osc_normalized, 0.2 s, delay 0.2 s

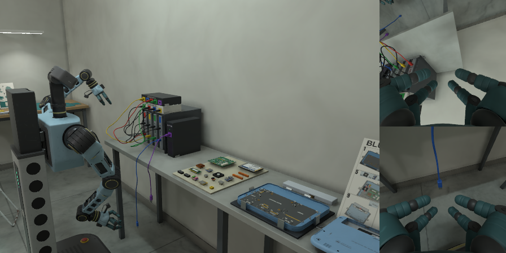R 294 -61 395, 85 -22 -48, -29 -96 -6, 36, tips 19 -26 111, 19 26 111, -19 18 131, -19 -18 131. L 433 338 1014, 49 -18 -85, 34 94 0, 37, tips 19 27 111, 19 -26 111, -19 -18 131, -19 18 131. Base. Camera -317 -1495 1324, 60 77 -24, 79 -62 -1

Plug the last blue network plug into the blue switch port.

[0.047, -0.009, 0.001, 0.000, 0.000, 0.000, 0.35, 0.000, 0.000, 0.000, 0.000, 0.000, 0.000, 0.000, 0.000, 0.000, 0.000, 0.000, 0.000, 0.000, 0.000, 0.000, 0.000, 0.000, 0.000, 0.34, 0.000, 0.000, 0.000, 0.000, 0.000, 0.000, 0.000, 0.000, 0.000, 0.000, 0.000, 0.000, 0.000, 0.000, 0.000]
